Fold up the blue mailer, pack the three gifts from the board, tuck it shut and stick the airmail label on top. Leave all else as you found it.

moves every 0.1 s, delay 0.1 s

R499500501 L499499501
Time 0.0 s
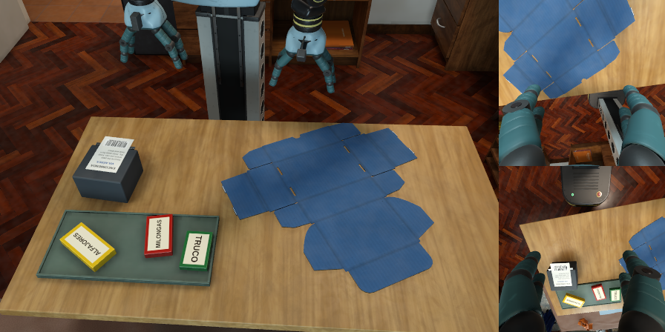C546 R441634464500600500597500477112t519434631i519566631m481566631r481434631e392550516 L526646454500600500403500523112t519566631i519434631m481434631r481566631e588601498

B499503501
B498510504
R501499502 B496520508
B494530512
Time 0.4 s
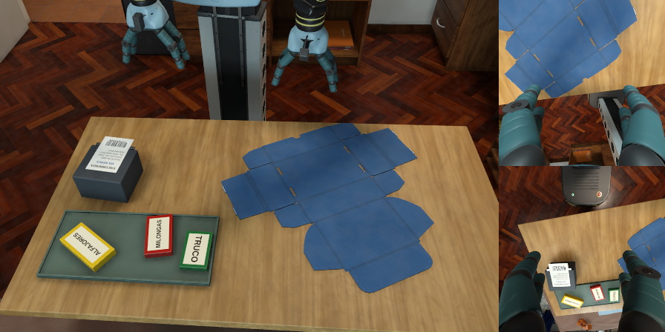C546 R443634464500600500597500478112t519434631i519566631m481566631r481434631e394550516 L529645454500600500403500522112t519566631i519434631m481434631r481566631e590601498

L505501501 B493539516
R504499501 B491547519
B490552521
B489556522
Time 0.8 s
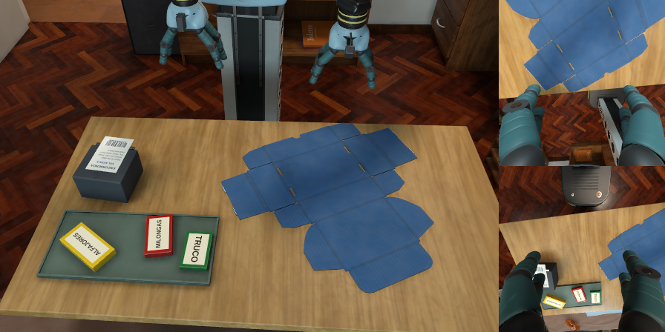C546 R468634462500600500598500483112t519434631i519566631m481566631r481434631e413550512 L553645456500600500402500517112t519566631i519434631m481434631r481566631e609601503

B488558523
B488558524
B489556523
B489553521
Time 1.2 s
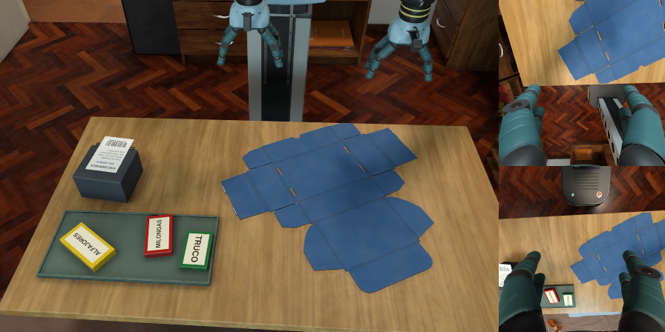C546 R501634461500600500599500490112t519434631i519566631m481566631r481434631e442550507 L587646462500600500401500510112t519566631i519434631m481434631r481566631e638601512

B490548519
B492541517
B494532514
B496523510
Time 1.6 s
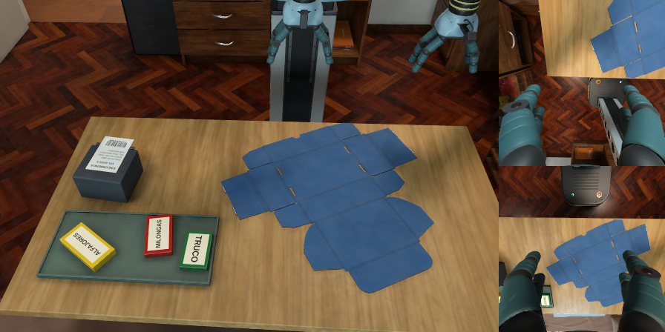C546 R527634463500600500600500495112t519434631i519566631m481566631r481434631e466550505 L612646468500600500400500505112t519566631i519434631m481434631r481566631e662602521

B497513505
hold
hold
hold
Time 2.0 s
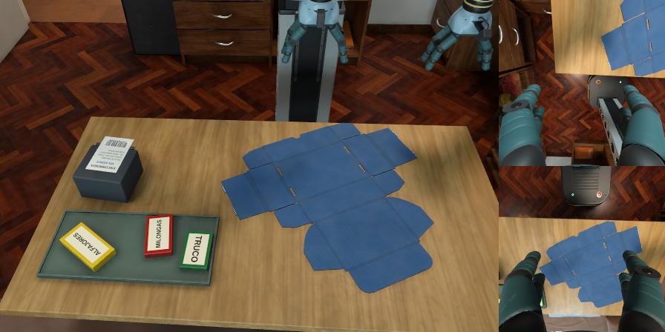C546 R532634463500600500600500497112t519434631i519566631m481566631r481434631e474550504 L618646470500600500400500504112t519566631i519434631m481434631r481566631e669602524

hold
hold
hold
hold
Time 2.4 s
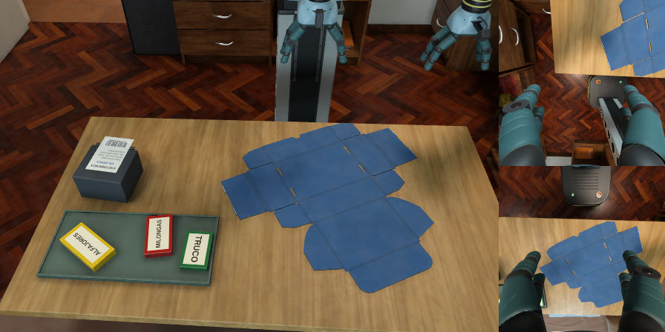C546 R532634463500600500600500496112t519434631i519566631m481566631r481434631e474550504 L618646469500600500400500504112t519566631i519434631m481434631r481566631e669601525

hold
hold
hold
hold
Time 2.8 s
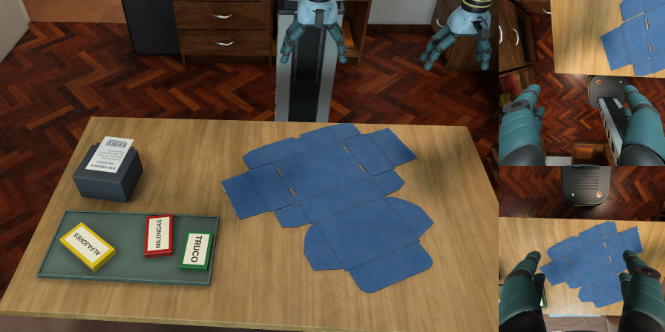C546 R532634463500600500600500496112t519434631i519566631m481566631r481434631e474550504 L618646469500600500400500504112t519566631i519434631m481434631r481566631e669601525

hold
hold
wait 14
L497500501500500501500
L490501502500500505500
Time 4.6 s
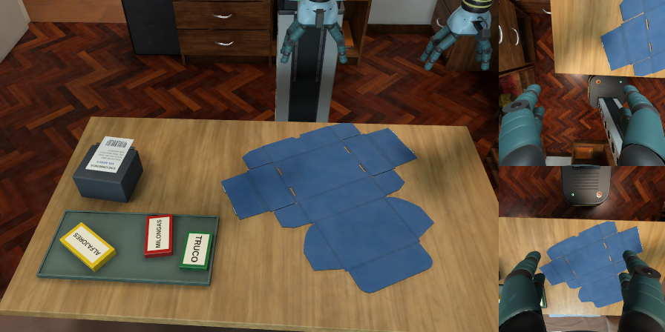C546 R532634463500600500600500496112t519434631i519566631m481566631r481434631e474550504 L618646469500600500400500504112t519566631i519434631m481434631r481566631e669601525

L479502503501501510500
L465501505502501517500
L450499506504500525500
L437494508506497533500
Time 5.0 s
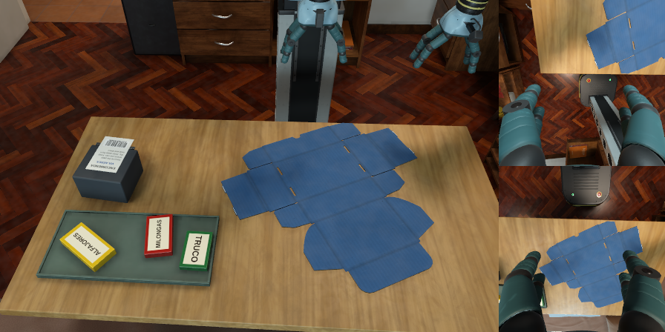C546 R532634463500600500600500496112t519434631i519566631m481566631r481434631e474550504 L609646471486599502401486504112t519566631i519434631m481434631r481566631e669602524

L427485508507494540500
L421473507510490546500e499504497
L419460503513485550500e499502496
L423446494518478554500e498504496
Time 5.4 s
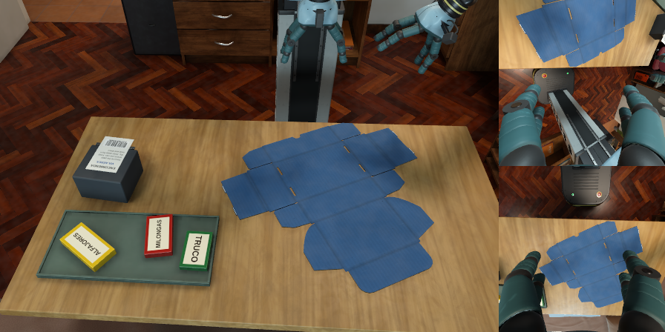C546 R532634463500600500600500496112t519434631i519566631m481566631r481434631e474550504 L583640474441580509419442493112t519566631i519434631m481434631r481566631e669604523

L433436481523471555500e498505495
L449432464528464555500e498508496
L470438445535457552500e497507494
L492455429542451548500e497510495
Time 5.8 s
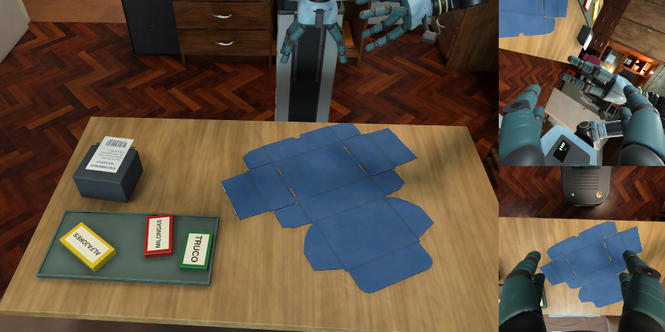C546 R532634463500600500600500496112t519434631i519566631m481566631r481434631e474550504 L559617466404527496478415451112t519566631i519434631m481434631r481566631e668605521

L513482420548447541500e497510495
L531516420555445533500e496512495
L540548431560446525500e496510493
L540569450563450517500e493511488
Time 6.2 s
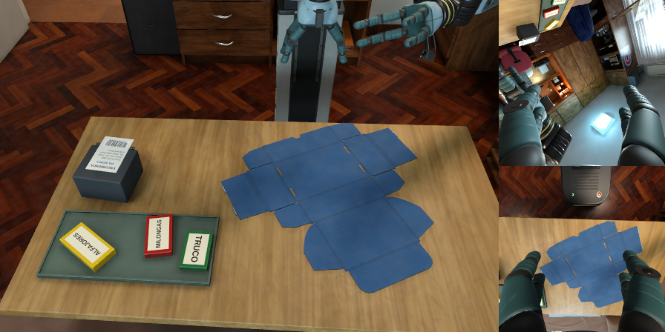C546 R532634463500600500600500496112t519434631i519566631m481566631r481434631e474550504 L564612437418501443553464423112t519566631i519434631m481434631r481566631e667608519

L531572472562456511500e489510481
L518565494560463505500e486505474
L504555515557470500500e483500468
L496543533553477495500
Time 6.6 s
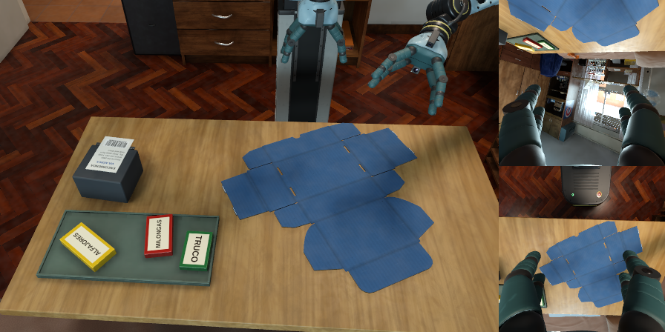C546 R532634463500600500600500496112t519434631i519566631m481566631r481434631e474550504 L575637426451546425587522456112t519566631i519434631m481434631r481566631e664611514

L493533547549483490500
L494522555545489487500
L497513559541493484500
L501504559537497483500
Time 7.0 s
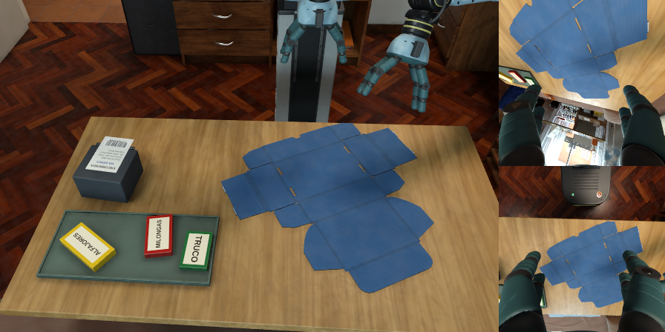C546 R532634463500600500600500496112t519434631i519566631m481566631r481434631e474550504 L574649442472586456596526490112t519566631i519434631m481434631r481566631e657610503

L504498554531500483500e482489479
L506494547525501484500e485489483
L506492537520502486500e488489486
L505492528515502489500e490492489
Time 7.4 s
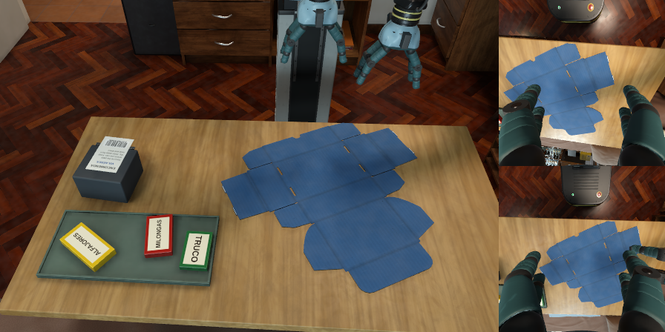C546 R532634463500600500600500496112t519434631i519566631m481566631r481434631e474550504 L576649461492599489600508498112t519566631i519434631m481434631r481566631e652606497

L503494518510502493500e492495492
L502496509e495500496
Le497502498
hold
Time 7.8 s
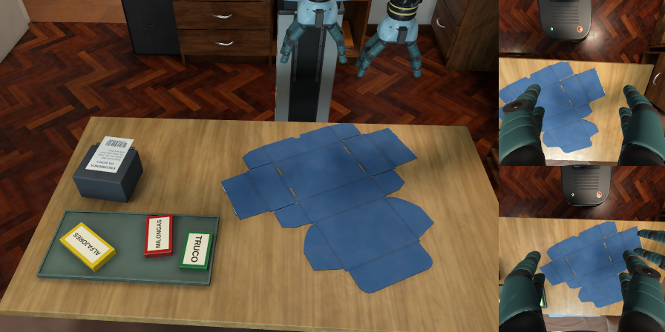C546 R532634463500600500600500496112t519434631i519566631m481566631r481434631e474550504 L578647467500600500600500496112t519566631i519434631m481434631r481566631e649604494

hold
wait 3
L499499502
hold
L499499502
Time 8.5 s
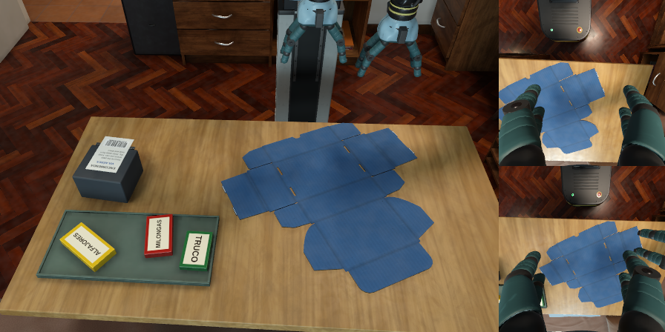C546 R532634463500600500600500496112t519434631i519566631m481566631r481434631e474550504 L578647467500600500600500496112t519566631i519434631m481434631r481566631e649605494

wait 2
R500499501
R504496500500501496500
R512491499499503490500
R522481496498506481500
R531468493498509472500
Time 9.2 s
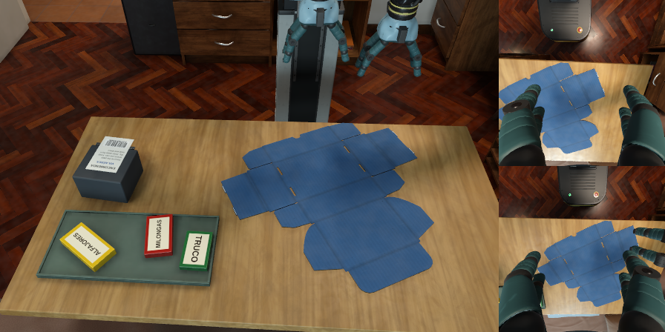C546 R534633463504600500600496495112t519434631i519566631m481566631r481434631e473550504 L578647467500600500600500496112t519566631i519434631m481434631r481566631e649605494

R537451488497512462500
R542442487498513454500e462513504
R547446489501511450500e467518499
R548454488503511448500e474524492
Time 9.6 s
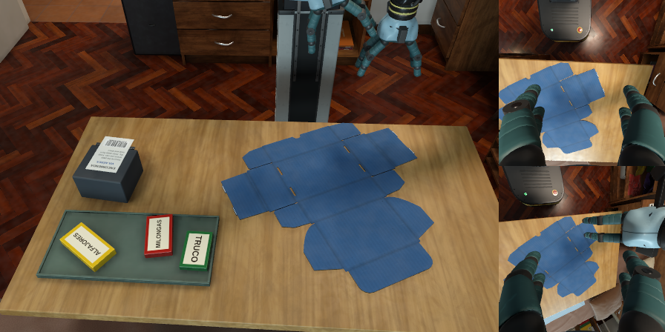C546 R548618459543590493588456484112t519434631i519566631m481566631r481434631e463552506 L578647467500600500600500496112t519566631i519434631m481434631r481566631e649605494

R543462479502513449500e480527487
R531474467499519455500e487526485
R515493454495526466500e493525484
R497512444494534479500e496526483
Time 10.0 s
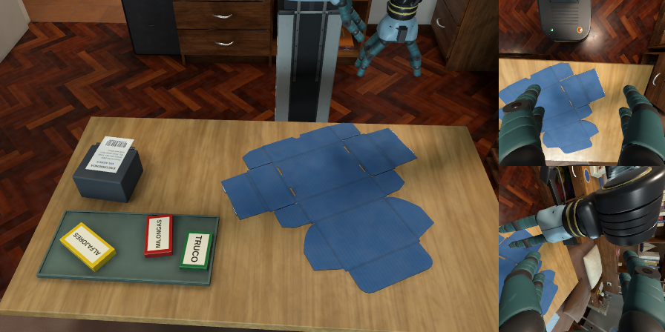C546 R564603452585550484545415473112t519434631i519566631m481566631r481434631e456559503 L578647467500600500600500496112t519566631i519434631m481434631r481566631e649605494

R480524442492539492500e494530483
R467526450489538504500e488537484
R457529464489533516500e484542487
R449535480494525527500e480544492
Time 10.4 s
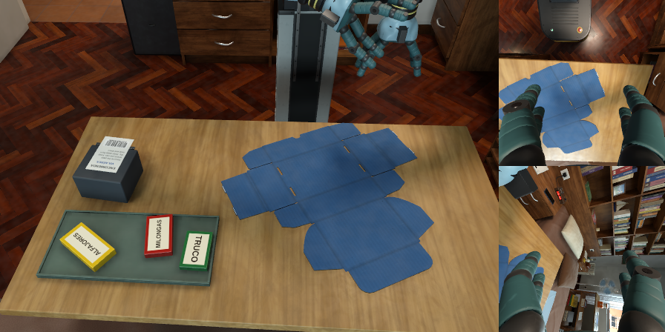C546 R560608431577532445517406470112t519434631i519566631m481566631r481434631e454569498 L578647467500600500600500496112t519566631i519434631m481434631r481566631e649605494

R443544496501518536500e479544496
R440552512509509542500e481542499
R439556528516499545500e483539502
R442555542522490545500e484537504
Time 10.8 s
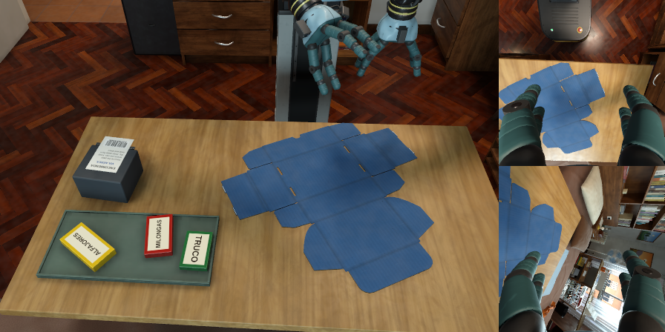C546 R540622427544554428543417465112t519434631i519566631m481566631r481434631e446584496 L578647467500600500600500496112t519566631i519434631m481434631r481566631e649605494

R445549553526482542500e486532506
R450540559528476537500e488528507
R454530561529472531500e488526508
R460521558528471525500e490522508
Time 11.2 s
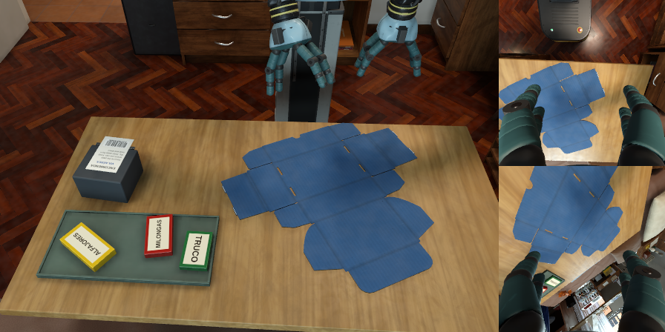C546 R520641444519587454582461459112t519434631i519566631m481566631r481434631e440596499 L578647467500600500600500496112t519566631i519434631m481434631r481566631e649605494

R465514552526472519500e491518508
R471509544522475514500e493514507
R478504535518479510500e495512505
R485502525513485507500e498507502
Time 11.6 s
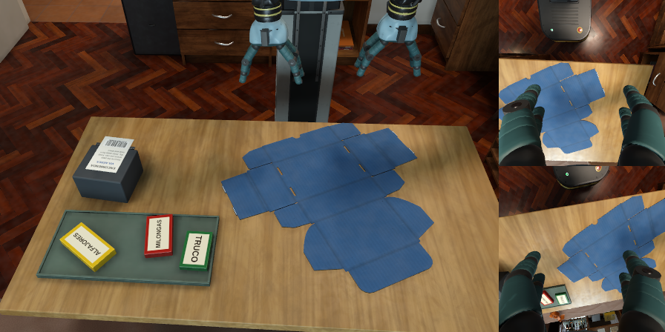C546 R507647463505599487598493483112t519434631i519566631m481566631r481434631e436602503 L578647467500600500600500496112t519566631i519434631m481434631r481566631e649605494

R491500515508491504500e499505501
R496500508
hold
hold
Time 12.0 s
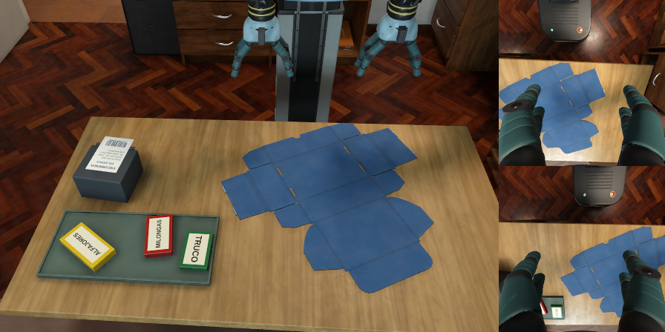C546 R503647470500600499600500496112t519434631i519566631m481566631r481434631e435604504 L578647467500600500600500496112t519566631i519434631m481434631r481566631e649605494

hold
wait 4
R500499502
hold
hold
